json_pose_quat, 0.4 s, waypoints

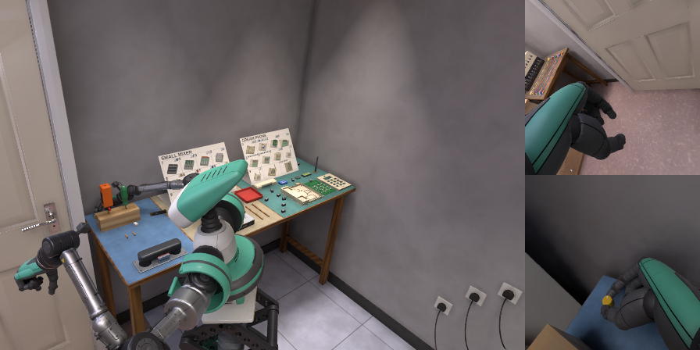R 722 -414 15, 39 66 -64, 83 -55 -6, 4, tips 15 32 125, 16 59 125, 7 44 67, -10 40 59, -21 40 53. L 472 330 292, 0 0 -100, -99 17 0, 15, tips 15 -26 124, 15 -68 125, 6 -44 74, -9 -40 66, -21 -39 60. Base. Camera -113 1024 1065, 2 -89 -45, -99 -6 8
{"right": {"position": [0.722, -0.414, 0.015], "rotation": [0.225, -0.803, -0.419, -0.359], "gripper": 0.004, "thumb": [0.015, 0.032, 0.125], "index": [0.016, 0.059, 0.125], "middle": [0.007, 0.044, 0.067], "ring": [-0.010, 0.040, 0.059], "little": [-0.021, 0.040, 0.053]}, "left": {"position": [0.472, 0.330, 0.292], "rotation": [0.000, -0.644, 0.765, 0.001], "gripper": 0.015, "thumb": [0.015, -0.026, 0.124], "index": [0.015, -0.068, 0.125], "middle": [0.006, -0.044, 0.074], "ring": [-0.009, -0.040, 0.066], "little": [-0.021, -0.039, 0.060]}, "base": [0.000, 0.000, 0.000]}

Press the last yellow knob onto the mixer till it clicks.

{"right": {"position": [0.715, -0.419, 0.025], "rotation": [0.228, -0.800, -0.420, -0.364], "gripper": 0.000, "thumb": [0.015, 0.037, 0.124], "index": [0.017, 0.053, 0.124], "middle": [0.007, 0.044, 0.064], "ring": [-0.010, 0.042, 0.058], "little": [-0.020, 0.040, 0.053]}, "left": {"rotation": [0.000, -0.644, 0.765, 0.002], "thumb": [0.015, -0.025, 0.124], "index": [0.015, -0.069, 0.126]}, "base": [0.000, 0.000, 0.001]}
